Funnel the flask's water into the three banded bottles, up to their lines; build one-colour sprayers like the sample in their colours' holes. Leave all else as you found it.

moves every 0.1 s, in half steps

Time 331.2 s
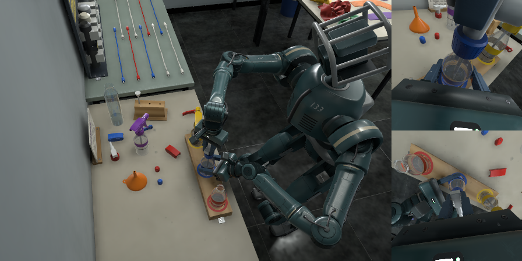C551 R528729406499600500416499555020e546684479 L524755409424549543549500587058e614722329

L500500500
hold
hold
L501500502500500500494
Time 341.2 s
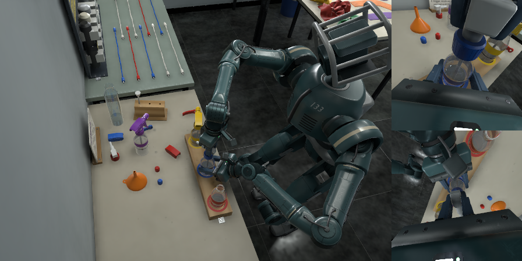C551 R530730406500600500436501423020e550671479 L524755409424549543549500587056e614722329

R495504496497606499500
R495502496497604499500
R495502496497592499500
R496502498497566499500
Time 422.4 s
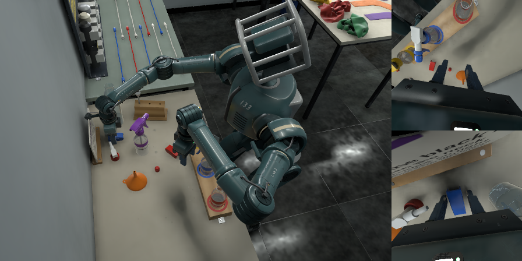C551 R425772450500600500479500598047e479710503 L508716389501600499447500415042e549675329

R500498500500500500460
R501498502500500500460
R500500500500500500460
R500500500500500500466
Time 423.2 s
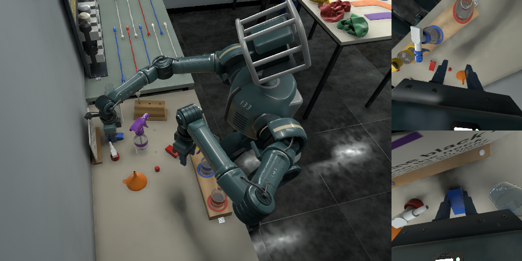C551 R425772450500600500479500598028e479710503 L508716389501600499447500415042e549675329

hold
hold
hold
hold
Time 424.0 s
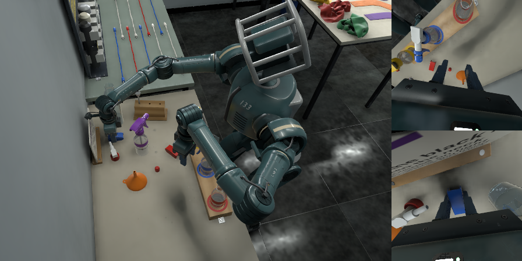C551 R425772450500600500479500598028e479710503 L508716389501600499447500415042e549675329

hold
hold
hold
R500476500 L487510494
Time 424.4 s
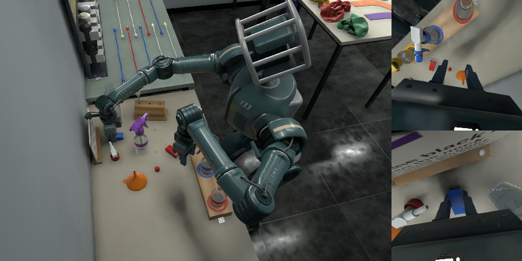C551 R425771450500600500479500598028e479710503 L507716389501600499447500415042e549675329

R500446500 L469524489
R499410498500506500500 L447542482
R500388500500512500500 L434552477
R500374500500516500500 L441546480
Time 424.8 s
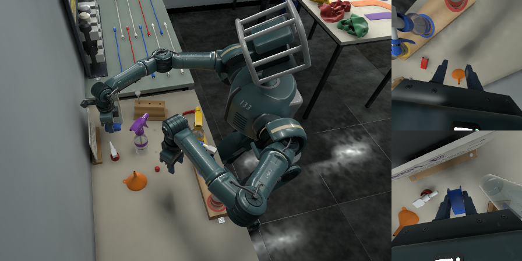C551 R425751450499600500485500599028e478701505 L496725385501600500447500415042e545680330

R503374498500518500500 L461532488
R514384493500520500500 L479514494
R528400488500520500500 L493504497
R547422481502518499500
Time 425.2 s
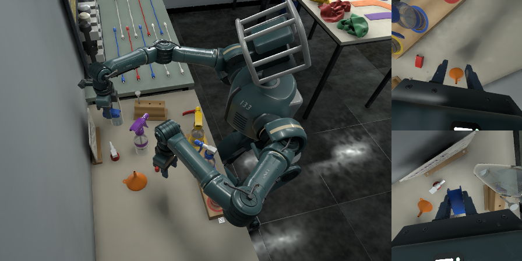C551 R428730449499600500498500600028e479690504 L492728384501600500447500415042e543682331

R565440471501518497500
R584464463500518500500e505474518
R601482457500518500500e505474518
R612494452499518498500
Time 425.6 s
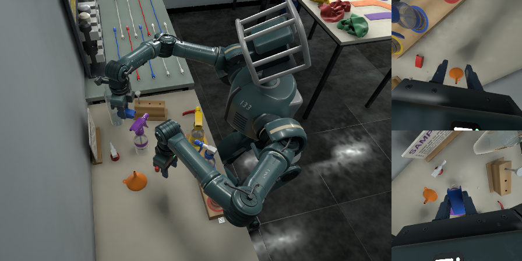C551 R448720441499600501513500599028e480684507 L492728384501600500447500415042e543682331

R617498448499518498500
R619502447499518498500
R620500446499518498500
R623500447499518498500
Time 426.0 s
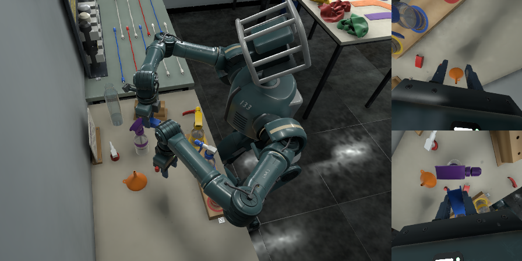C551 R474720430499600500526500597028e480682505 L492728383501600500447500415042e543682331

R621500448499520498500
R620500446499520498500
R620500446499518498500e512476439
R621500448500518500500e518472433
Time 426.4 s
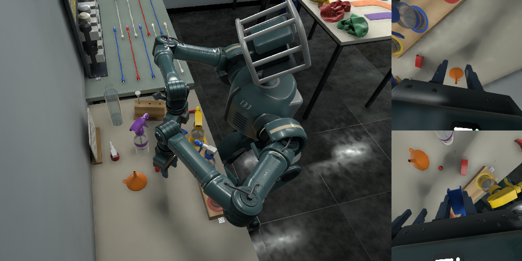C551 R500720420499600500539500592028e482678494 L492728383501600500447500415042e543682331

R620500449500518500500e523474427
R615500449499518498500
R606500453499518498500
R580500466499514498500
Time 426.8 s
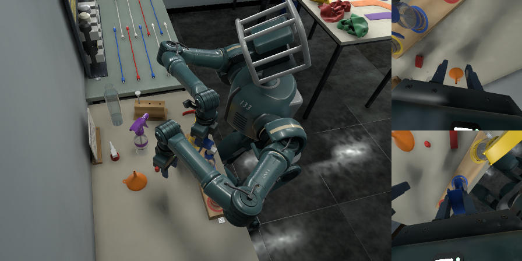C551 R524721410499600500550500586028e488673478 L492728383501600500447500415042e543682331

R550500478499508498500
R524500489
hold
hold
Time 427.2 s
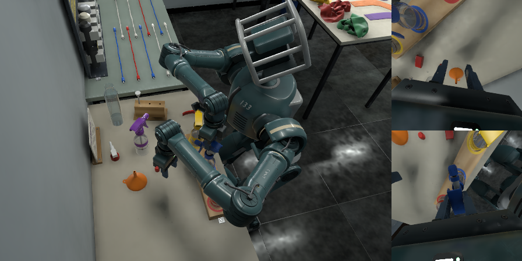C551 R529721408500600500552500585028e490672473 L492728384501600500447500415042e543682331

hold
hold
hold
hold
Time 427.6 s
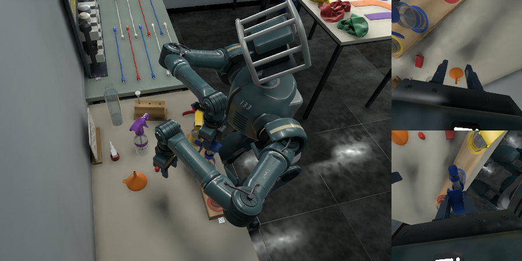C551 R529721408500600500552500585028e490672473 L492728383501600500447500415042e543682331

hold
hold
hold
hold
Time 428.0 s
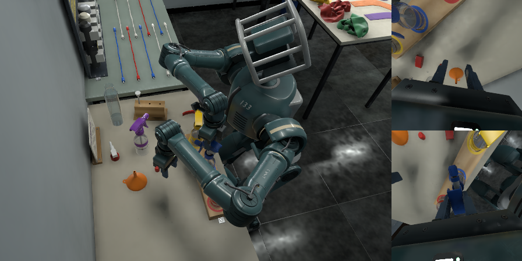C551 R528721408500600500552500585028e490672473 L492728383501600500447500415042e543682331

hold
hold
hold
hold
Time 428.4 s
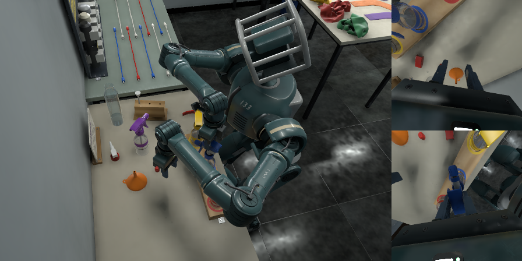C551 R528721408500600500552500585028e490672473 L492728383501600500447500415042e543682331

hold
hold
hold
hold
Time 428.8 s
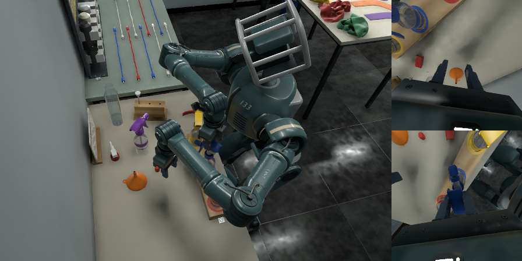C551 R528721408500600500552500585028e490672473 L492728383501600500447500415042e543682331

R501504504501500502500
R502508506499500503500
R501506504
hold
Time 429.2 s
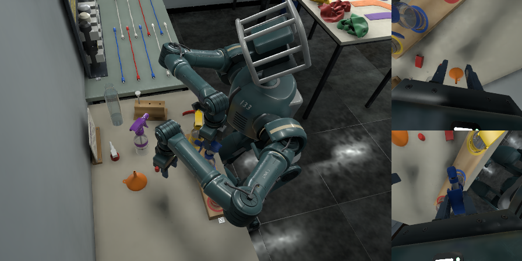C551 R529722409499600500552501585028e490672473 L492728384501600500447500415042e543682331

R500502500
hold
hold
hold
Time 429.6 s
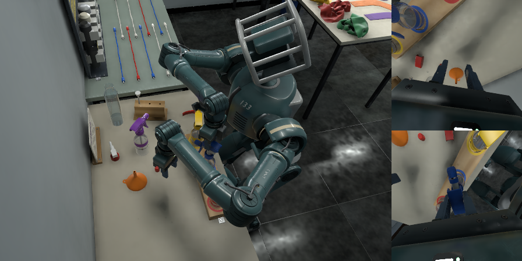C551 R529722409499600500552501585028e490672473 L492728383501600500447500415042e543682331

hold
hold
hold
hold
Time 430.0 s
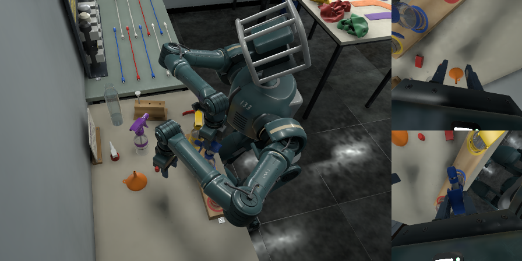C551 R529722409499600500552501585028e490672473 L492728383501600500447500415042e543682331

hold
hold
hold
hold
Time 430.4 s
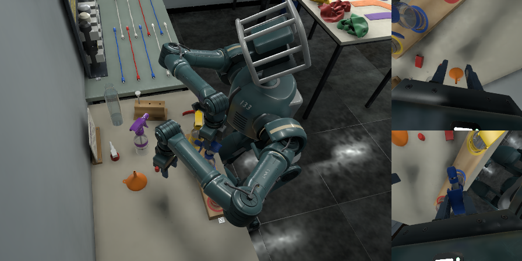C551 R529722409499600500552501585028e490672473 L492728383501600500447500415042e543682331

hold
hold
hold
hold
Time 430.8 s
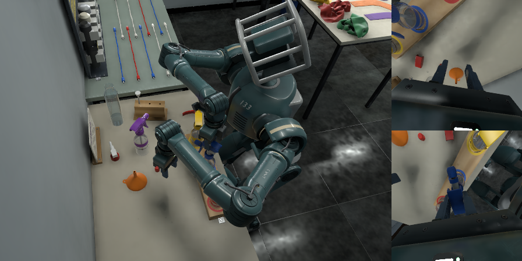C551 R529722409499600500552501585028e490672473 L492728383501600500447500415042e543682331

hold
hold
hold
R500508500
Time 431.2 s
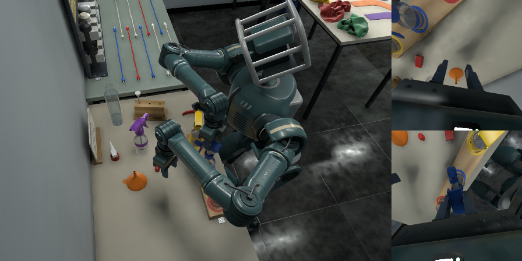C551 R529722409499600500552501585028e490672473 L492728383501600500447500415042e543682331

R502518499499500498500
R502524499
R499526498
R498526501
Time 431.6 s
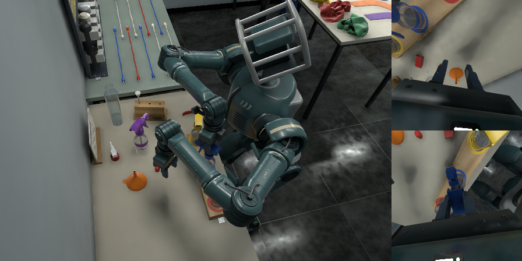C551 R529727409500600499552501585028e489675473 L492728383501600500447500415042e543682331

R500526500499500503500
R500524500
R500526500
R500530500
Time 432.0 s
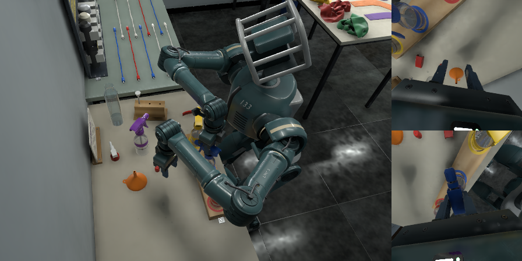C551 R529729409499600499552501585028e489676473 L492728384501600499447500415042e543682331

R499532498501500502500
hold
hold
R502520499
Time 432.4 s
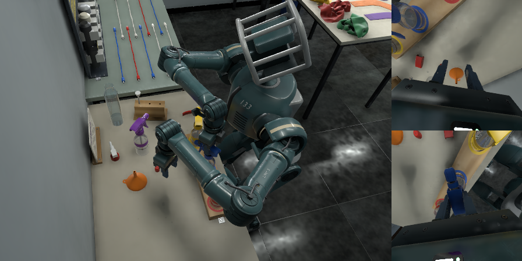C551 R529729409499600499552501585028e489676473 L492728384501600499447500415042e543682331

R502510499
R502498499500500500500
R500490500
R499484498
